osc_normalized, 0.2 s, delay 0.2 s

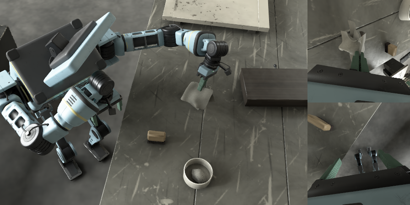R 430 31 204, 0 0 -100, 0 -100 0, 110. L 535 474 139, 6 -38 -92, 15 -91 39, 2. Camera 1145 -325 1347, -45 38 -80, 63 77 1

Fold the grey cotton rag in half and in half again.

[0.000, 0.000, 0.000, 0.000, 0.000, 0.000, -1.00, -0.048, -0.120, -0.003, -0.143, -0.016, 0.000, 1.00]
